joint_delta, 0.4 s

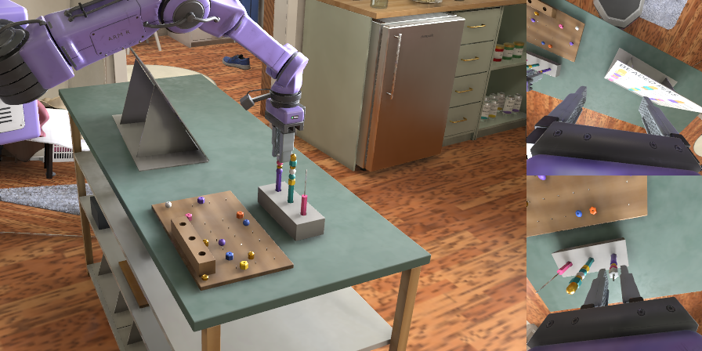R joints 118 18 17 66 -11 -64 39, 650 -298 138, 0 0 -100, 23 97 0, 24. L joints 148 -1 36 72 9 -95 63, 562 43 402, 0 0 -100, 0 100 0, 94. Torso joints 801. Base. Camera -214 -1242 721, 58 68 -45, 77 -64 4

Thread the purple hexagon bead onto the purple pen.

R511502500503504489502505 L500500500501500500500500 B500500500
